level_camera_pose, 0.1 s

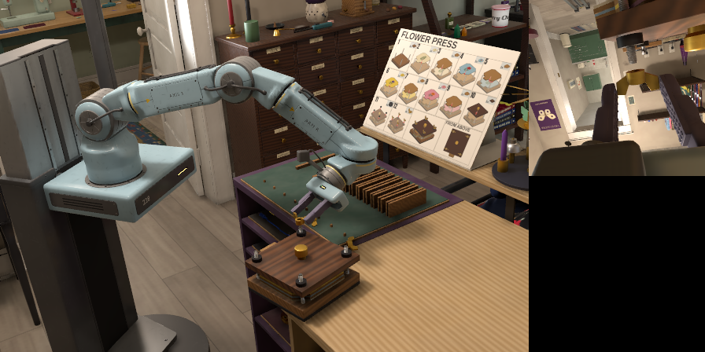R 9 666 1222, -77 44 -47, 52 0 -85, 38. Base. Camera 788, -4 42 90, 100 10 0
R502667556423544453552500415038 B500500500

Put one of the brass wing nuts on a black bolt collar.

R503667556423544453552500415029
